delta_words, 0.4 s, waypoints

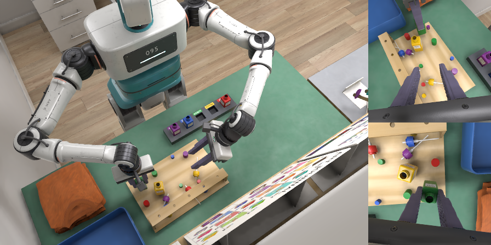R -195 1086 335, 0 100 0, -94 0 -35, 33. L 5 1009 393, -55 83 -10, -18 0 98, 45. Base. Camera 1178, -3 88 47, 100 3 0

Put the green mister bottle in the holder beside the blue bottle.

R right 42 up 79 away 54 ccw 2 close 33 L right 0 B500500500
